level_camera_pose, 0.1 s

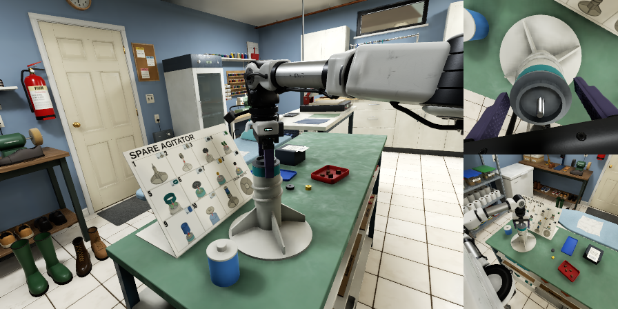R 70 206 560, -1 100 0, -2 0 100, 88. Base. Camera 403, -3 29 96, 100 9 0
R518552390499600500498500600088 B500500500

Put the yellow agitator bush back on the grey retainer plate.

R518549390
